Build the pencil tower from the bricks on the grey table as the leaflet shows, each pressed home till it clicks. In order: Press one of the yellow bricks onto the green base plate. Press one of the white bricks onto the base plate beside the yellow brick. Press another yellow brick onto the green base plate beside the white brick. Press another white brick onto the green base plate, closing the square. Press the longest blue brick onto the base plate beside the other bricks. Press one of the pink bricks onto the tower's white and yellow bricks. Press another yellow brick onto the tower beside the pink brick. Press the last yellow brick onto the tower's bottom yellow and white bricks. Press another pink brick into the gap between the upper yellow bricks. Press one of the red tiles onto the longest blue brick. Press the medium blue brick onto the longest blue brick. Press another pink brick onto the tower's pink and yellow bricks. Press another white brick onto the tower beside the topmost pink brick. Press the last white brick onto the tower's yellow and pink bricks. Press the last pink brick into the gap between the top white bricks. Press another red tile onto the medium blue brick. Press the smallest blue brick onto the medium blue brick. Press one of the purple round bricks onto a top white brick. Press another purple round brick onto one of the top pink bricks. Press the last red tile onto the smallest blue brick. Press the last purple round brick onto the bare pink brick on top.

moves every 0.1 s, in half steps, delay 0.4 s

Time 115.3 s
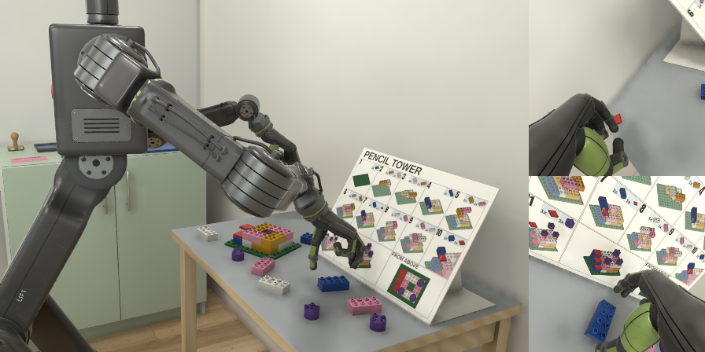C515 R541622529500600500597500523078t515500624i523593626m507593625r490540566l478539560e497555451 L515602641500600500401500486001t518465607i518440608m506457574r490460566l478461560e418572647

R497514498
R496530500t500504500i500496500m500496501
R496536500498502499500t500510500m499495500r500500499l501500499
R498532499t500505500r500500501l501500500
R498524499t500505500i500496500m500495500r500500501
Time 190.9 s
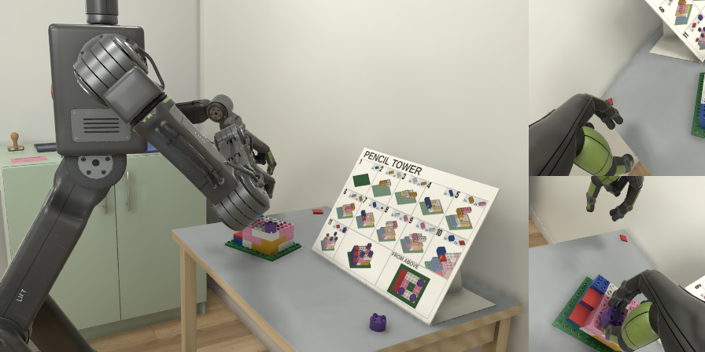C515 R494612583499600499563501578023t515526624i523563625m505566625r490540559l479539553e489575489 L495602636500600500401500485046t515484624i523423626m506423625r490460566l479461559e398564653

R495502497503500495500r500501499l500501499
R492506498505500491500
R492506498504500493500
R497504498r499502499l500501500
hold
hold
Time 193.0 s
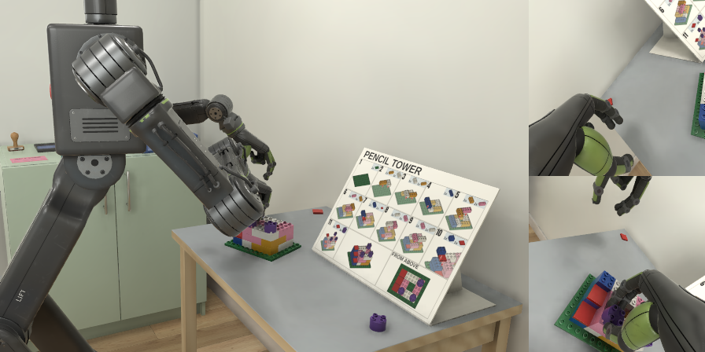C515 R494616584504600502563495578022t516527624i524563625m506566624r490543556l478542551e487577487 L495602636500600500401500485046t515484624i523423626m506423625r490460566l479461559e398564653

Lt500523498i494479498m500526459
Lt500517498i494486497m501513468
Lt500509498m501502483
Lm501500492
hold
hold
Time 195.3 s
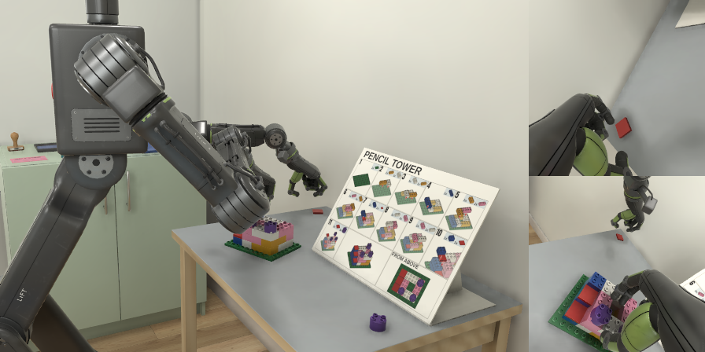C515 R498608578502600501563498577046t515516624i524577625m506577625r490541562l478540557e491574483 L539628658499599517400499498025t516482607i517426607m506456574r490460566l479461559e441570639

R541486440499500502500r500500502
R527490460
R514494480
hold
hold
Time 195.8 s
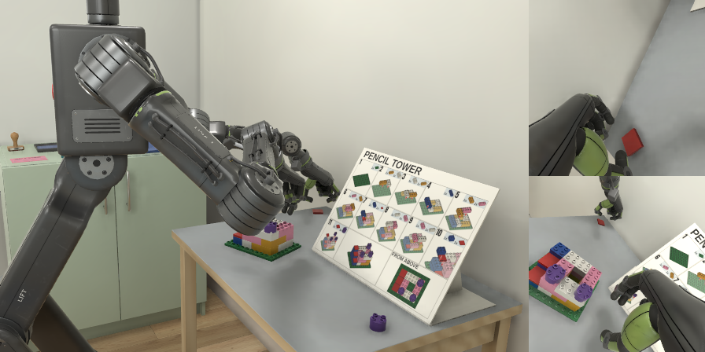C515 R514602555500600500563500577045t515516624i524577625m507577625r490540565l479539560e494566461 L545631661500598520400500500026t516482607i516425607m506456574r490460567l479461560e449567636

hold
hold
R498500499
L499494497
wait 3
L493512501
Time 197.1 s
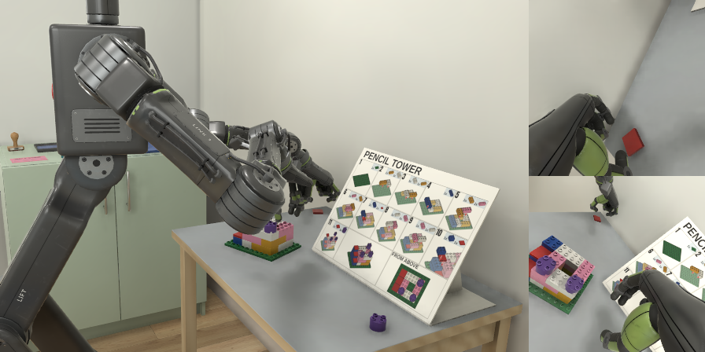C515 R515602554500600500563500577045t515516624i524577625m507577625r490541566l479539560e494565459 L544633661500598520400500500026t516482607i516425607m506456574r490460567l479461560e449568635

R497498498
hold
Li500499501
L498498499
hold
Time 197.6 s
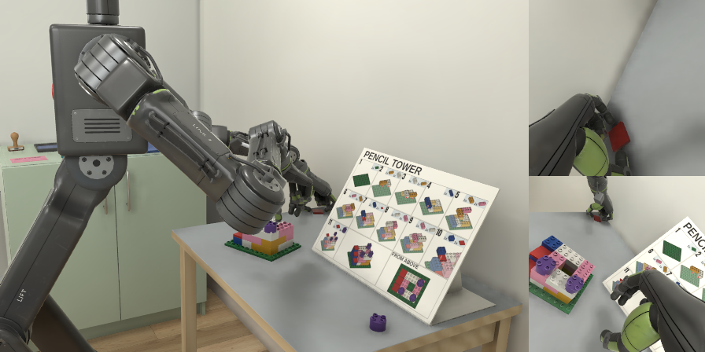C515 R515602554500600500563500577045t515516624i524577625m507577625r490541566l479539560e494565459 L544640661500598520400500500026t516482606i516425607m506456574r490460567l479461560e451568633

hold
L498494499
L498492499t501495500i500504501
L498492499
Li501505500
Li501505500
Li501505500
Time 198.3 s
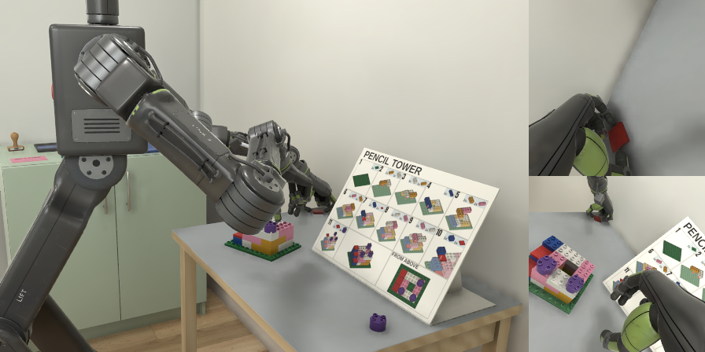C515 R515602554500600500563500577045t515516624i524577625m507577625r490541566l479539560e494565459 L544639661500598520400500500025t516481606i516425608m506456574r490460567l479461560e451568633

Lt500498500i500505500
Lt500497500i500505500
Lt500500499i500501499
Lt500497499i501504498m500500499r500500498l500500499
Lt500494498i501506497m500500497r500500497l500500497
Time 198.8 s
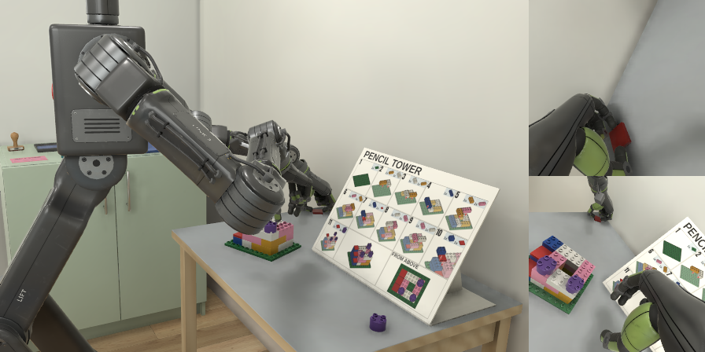C515 R515602554500600500563500577045t515516624i524577625m507577625r490541566l479539560e494565459 L544639661500598520400500500016t517476607i517434608m507456574r490460567l479461560e451568633

L498496496t500492498i501508497r500500497l501500497
Li501508496m500500497r500500497
Lm500500497r500500497l501499498
Lt500493497m500500497r500500497l501500498
Lm500500497r500500497l500500498
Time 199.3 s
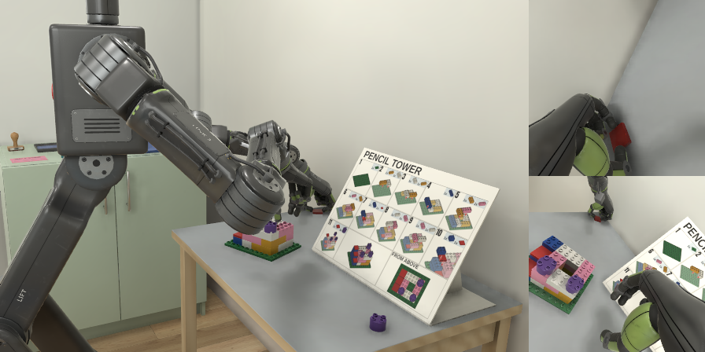C515 R515602554500600500563500577045t515516624i524577625m507577625r490541566l479539560e494565459 L544639661500598520400500500015t517476607i517434608m507456572r490460564l479461557e451568633

L498494499m500500497r500500497l500500498
L498480499
L494464494m500500497r500499498l500499498
L476454470500508500500
L455450442500518500500
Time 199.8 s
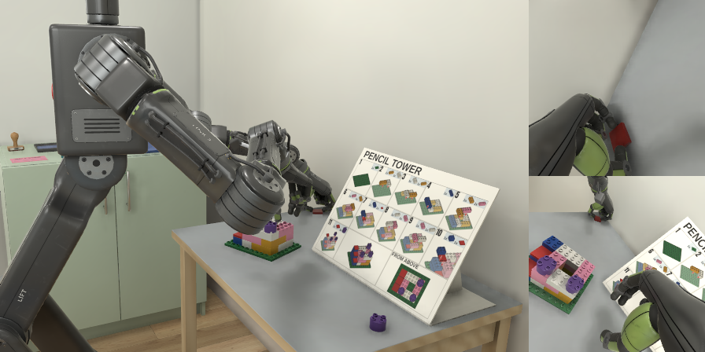C515 R515602554500600500563500577045t515516624i524577625m507577625r490541566l479539560e494565459 L544638661500598520400500500015t517475607i517433608m507456567r490460559l479460554e451568633

L437454420500526500500m500499498r499499499l500499499
L430462409499530502500
L427468403499530502500
L427470403500530500500r500499499
L425470402500532500500
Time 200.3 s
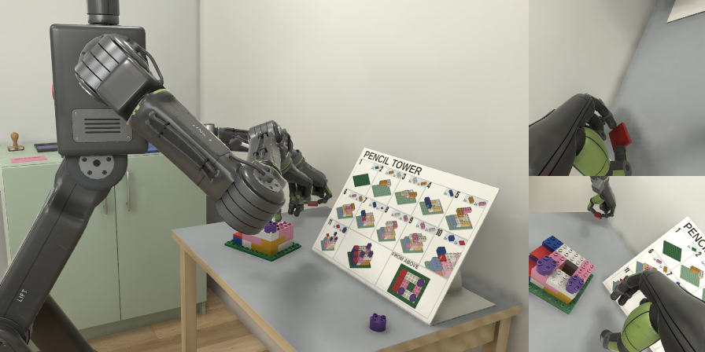C515 R515602554500600500563500577045t515516624i524577625m507577625r490541566l479539560e494565459 L536628651502598521401500511016t517475607i517433608m507456564r490459557l478459552e436572640

L425470402499532502500
L427470403499532502500
L428470404499530502500
L431472410497528501500
L438480419497526501500
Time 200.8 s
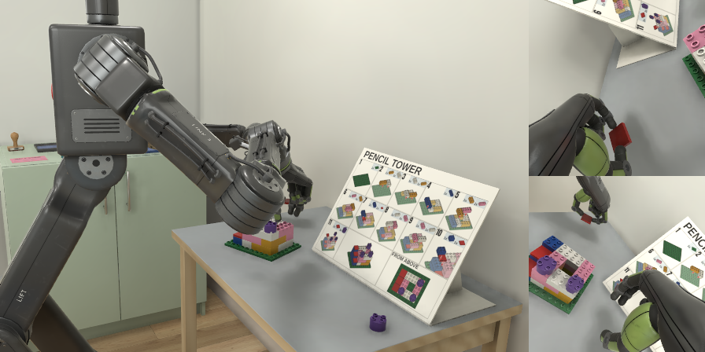C515 R515602554500600500563500577045t515516624i524577625m507577625r490541566l479539560e494565459 L515619623508598519409500541016t517475607i517433608m507455563r490458556l478458551e419572646

L452496438499522502500
L470512460500516500500
L484524479500508500500
L495528493
L498518499499502502500
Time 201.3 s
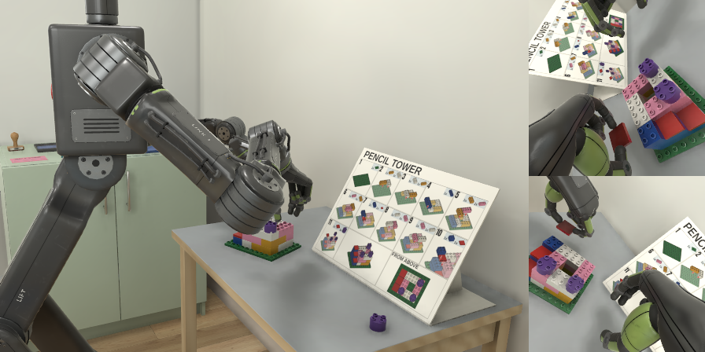C515 R515602554500600500563500577045t515516624i524577625m507577625r490541566l479539560e494565459 L500614604512598516420500560016t517475607i517433608m507455563r490458556l478458551e411571648

L498506499
hold
L499498497
hold
L496500500495500504500
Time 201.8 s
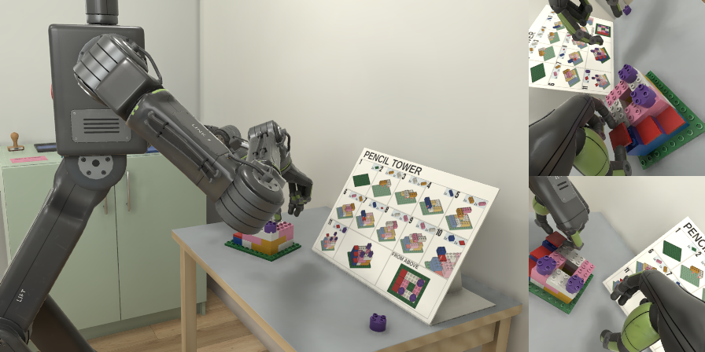C515 R515602554500600500563500577045t515516624i524577625m507577625r490541566l479539560e494565459 L498620602512598515423500564016t517475607i517433608m507455563r490458556l478458551e410572647

L492502502490498510500
L495502501492498507500
L496502500496500502500
hold
hold
hold
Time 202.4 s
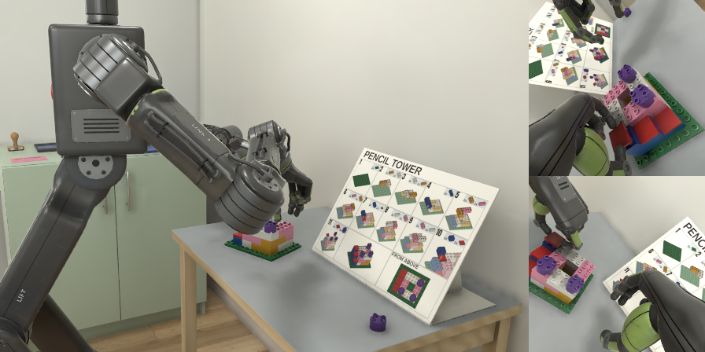C515 R515602554500600500563500577045t515516624i524577625m507577625r490541566l479539560e494565459 L497620602508599510422499563016t517475607i517433608m507455563r490458556l478458551e410571648

L499500497
L499504497
L498506499
L498504499
L498504499502500501500
hold
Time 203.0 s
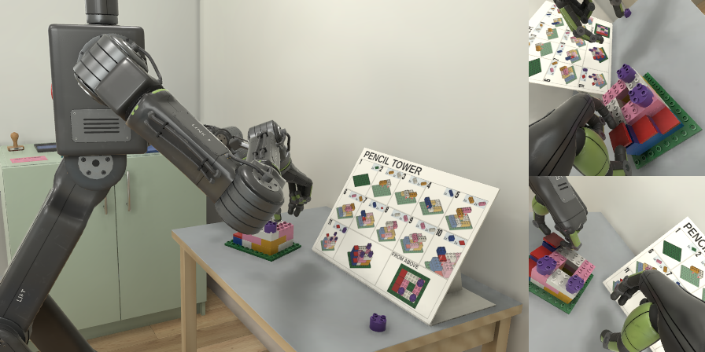C515 R515602554500600500563500577045t515516624i524577625m507577625r490541566l479539560e494565459 L497621601507599510422500563016t517475607i517433608m507455563r490458556l478458551e410571648

hold
L498500499t499495498i501506498
Lt500498499i501502499
L499498497t500501500i500499500
L498496499501500498500t500504500i500497500
L498492499506500494500t499506500i499495500
L498486503509500492500t499504500i499494500m500501505r500500503l501502502
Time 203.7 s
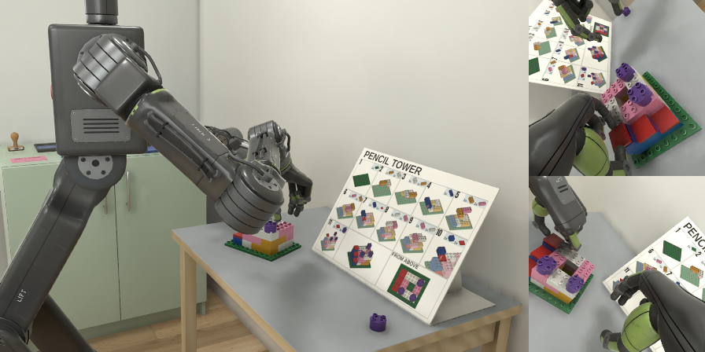C515 R515602554500600500563500577045t515516624i524577625m507577625r490541566l479539560e494565459 L497622602507599511422499563016t517475607i518433608m507455563r490458556l478458551e410571648

L497488501508500493500m500501506r500501504l501503503
Lt500499500m500500506r500502507l500502506
Lm500500506
L500498500t501493499i501506500m500500506r500501505l500500505
Lt501487499i501512500r500500503
Li502512500
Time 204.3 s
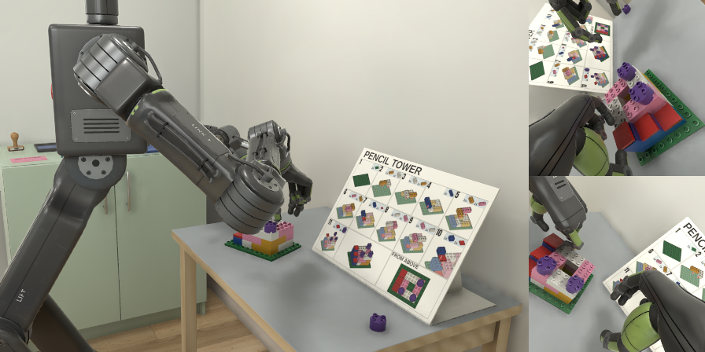C515 R515602554500600500563500577045t515516624i524577625m507577625r490541566l479539560e494565459 L497620602512598516422499563024t517480607i516426608m507456569r490460562l478461556e409571648

Li500505500
Lt500497500i500504500
Lt500500501i500501500
Lt500502498i501507497m500500499r500500499l501500499
Lt500502500i500501500m499500500r500500501l501500500
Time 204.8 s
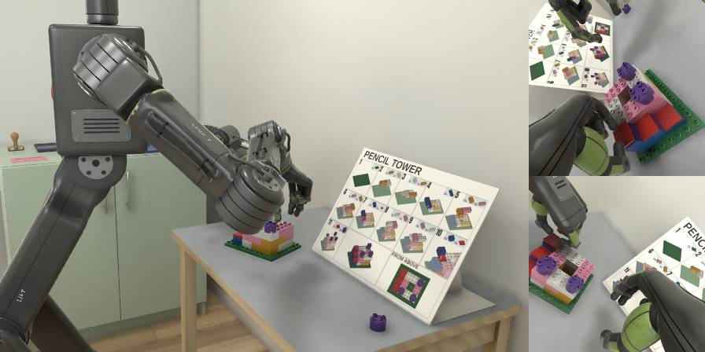C515 R515602554500600500563500577045t515516624i524577625m507577625r490541566l479539560e494565459 L497620602512598516422499563005t518468606i518438608m507456574r490460566l478461560e409571648

Lt500497499i500503499r500500499
Lt501490496i501507496m500500497r500500497l500500498
L498500499t500499500i500501500m501500500r499500500l499500500
L497508498t500501502i500497502m500500501r500500501l500500501
L494516499502500501500i499495503
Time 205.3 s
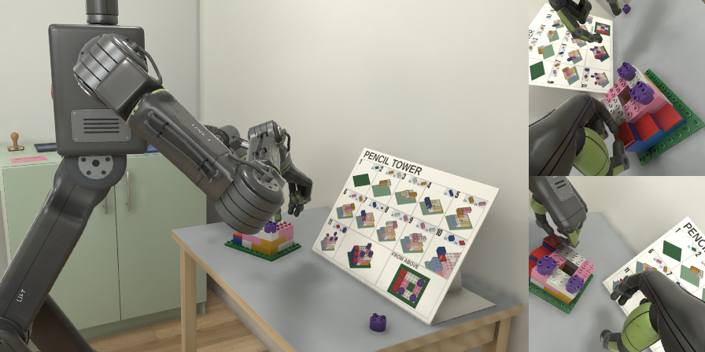C515 R515602554500600500563500577045t515516624i524577625m507577625r490541566l479539560e494565459 L497620602512598516422499563001t518466606i519443607m506456574r490460566l479461560e409571648

L494520499501500503500t500501501
L493524501502498504500i499497501
L493520501t500502501i499497502
Lt500502502
Li499496504
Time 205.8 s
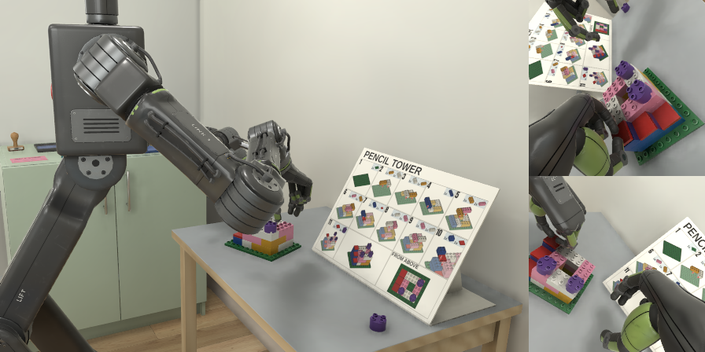C515 R515602554500600500563500577045t515516624i524577625m507577625r490541566l479539560e494565459 L497622603512598516422499563000t518464605i519443606m506456574r490460566l479461560e408572647

R500498500 Li499496505
R501498498 L493516501t500503503
R508502486500498500500 L497504498501502503500i499495505
R520508470 L499490497500502500500t500503503i499494505
R535516446500496500500e493476448 L501482498i499494505
R545520425500492500500 L500476500t500501500i499497503
R554524409502490501500 L498472515497500501500t500499498i500502498
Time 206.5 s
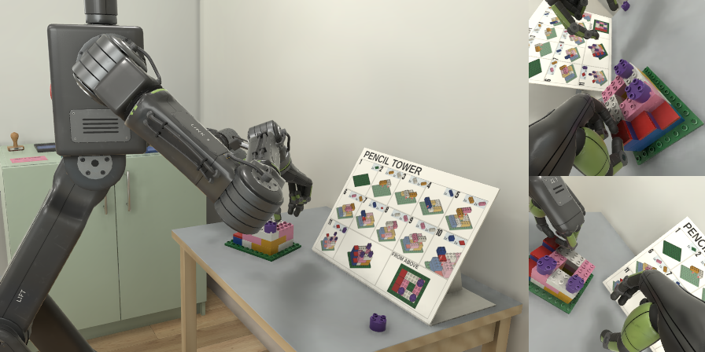C515 R515602553500600500563500578045t515516624i524577625m507577625r490541566l479539560e494564458 L497622603511598516422499562000t517464606i519443606m506456574r490460566l479461560e409572647

R560528403502490501500 L496472539494500503500i500504497
R564528400500490500500 L493462572492500507500
R564528400501490498500 L491452601487500511500t500499500i500502499
R563528402501490498500 L491444612484500512500i500501499
R563530402498490499500 L491446608485500510500
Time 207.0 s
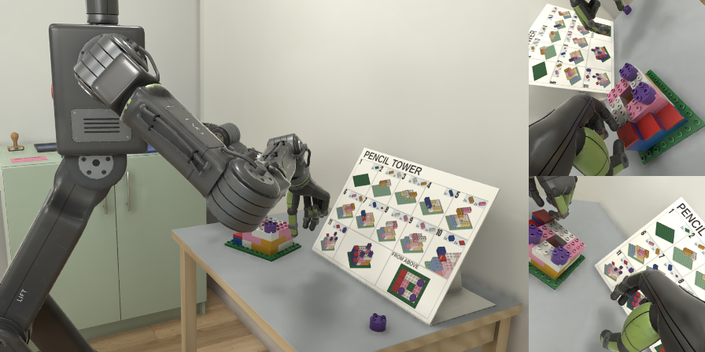C515 R529609533499600500557500582045t515516624i524577625m507577625r490541566l479539560e490557441 L497616606511599514422500563003t517466606i518439609m506456574r490460566l479461560e408567651

R564528400498490499500 L495456582489500507500
R564528400500490500500 L495470553492500507500
R558526406500490500500 L495484525
R549524418500490500500
R536518440499492497500
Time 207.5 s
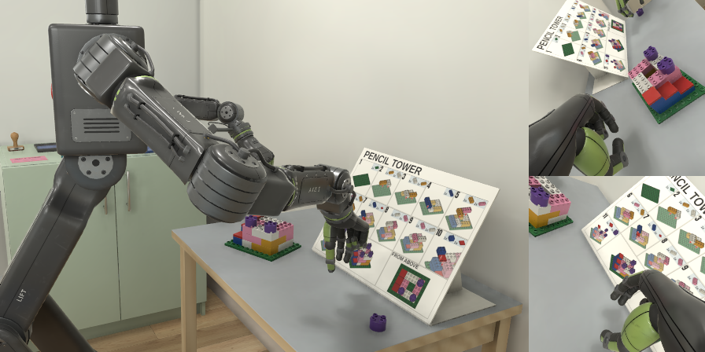C515 R544616509499600500550501587045t515516624i524577625m507577625r490541566l479539560e486550431 L495605631502600503422500563001t518465606i518440608m506457574r490460566l479461560e404549662

R525510461
R511504481
hold
hold
hold
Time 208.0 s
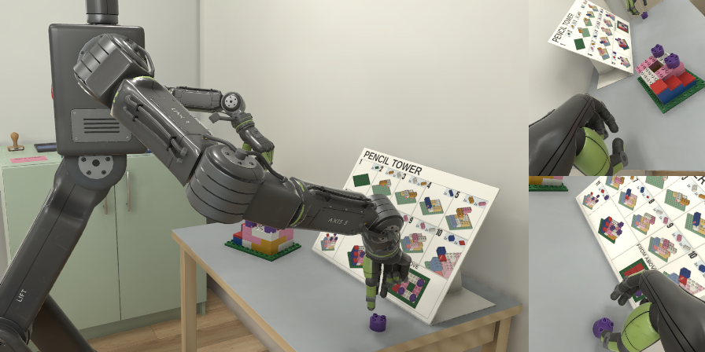C515 R558622488500600500543500590045t515516624i524577625m507577625r490541566l479539560e487551433 L495602636500600500422500563001t518465606i518440608m506457574r490460566l479461560e404547663

hold
hold
L499500502
R500496500
hold
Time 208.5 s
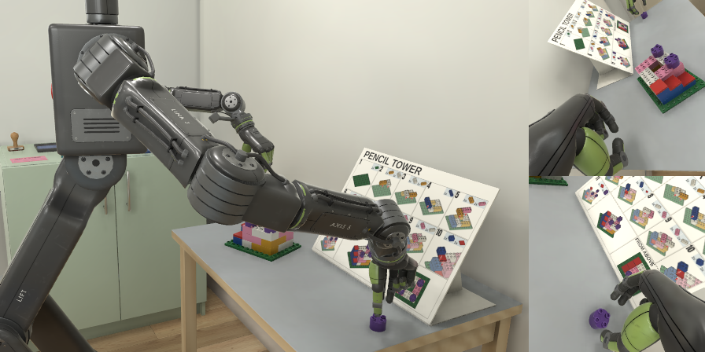C515 R559623487500600500543500590045t515516624i524577625m507577625r490541566l479539560e487552433 L495602636500600500422500563001t518465606i518440608m506456574r490460566l479461560e404547663

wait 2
R492512502500498500500
R486528504t500504500i500496500m500496500
R489536503500498500500t500508499i499496499m500496499r500500499l500500499
R495532501t500504500i500496500m500496500r500500501l501500500
R497522501t500503500i500495500m500495500r500500501
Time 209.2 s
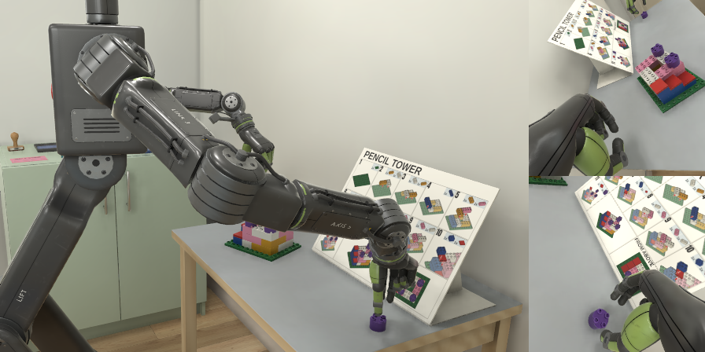C515 R558624487500600500542500591045t515516624i524577625m507577625r490541566l479539560e487552433 L495602636500600500422500563001t518465606i518440608m506456574r490460566l479461560e404547662

R498514499t500502501l500500501
Ri500495500m500495500
R498500499t500503500i500496500m500495500
Rt500504500i500496500m500495500
Rt499500500i500495500m499500500
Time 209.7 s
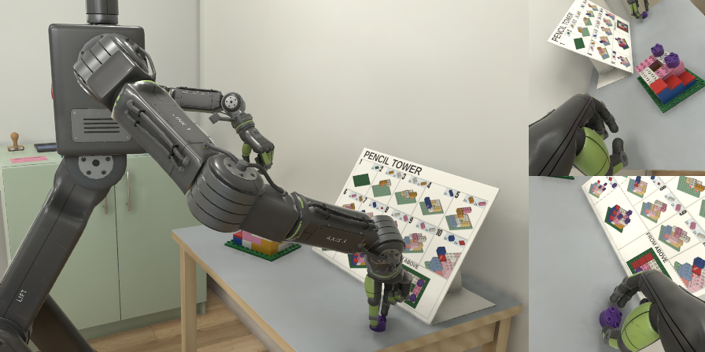C515 R557631488500600500542500591032t515523624i524570625m507570625r490540566l479539560e486556436 L495602636500600500422500563001t518465606i518440608m506457574r490460566l479461560e404547662

R498494499i500495500m500501500
R498480499i500498500
R494462506t502516496i499496498m500492497r500500498l501500498e503478486
R483454538502502501500t503527492i498491496m499487495r500500497l501500497e506474485
R466458575502506501500t503523493i498491497m499489496r500500497
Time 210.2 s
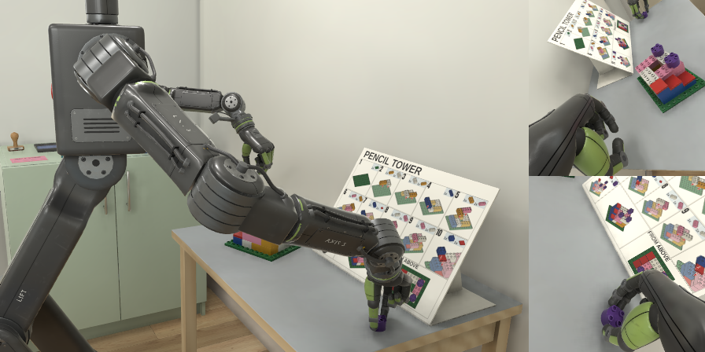C515 R557631488500600500541500591028t515523625i524564626m506567626r490540566l478539560e486556436 L495602636500600500422500563001t518465606i518440608m506457574r490460566l479461560e404547662

R453468602500508500500t502524492i498489496m499487495r500500497l501500497
R448474615500508500500t502526492i498488496m500486495r500500497
R447478622502508501500t503528490i498486495m500484494r500500497l501500498
R448478620502508501500t503532488i498484495m500483493r500500497l500500498
R446480619502510501500t503533487l500500498
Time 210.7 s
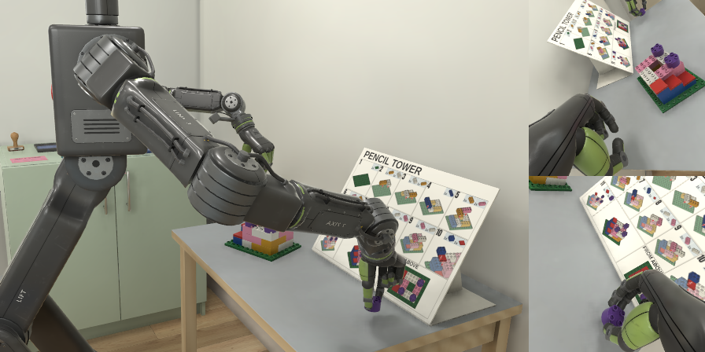C515 R553623498500600500544500590023t515527624i524564625m506566625r490540563l479539557e488551433 L495602636500600500422500563001t518465606i518440608m506457574r490460566l479461560e404548663

R446478619500510500500r500501497l500500498
R447478617500510500500i497485494l500501498
R447480617500508500500
R447480617500508500500m499482492r499501498
R447478617500510500500e515526598
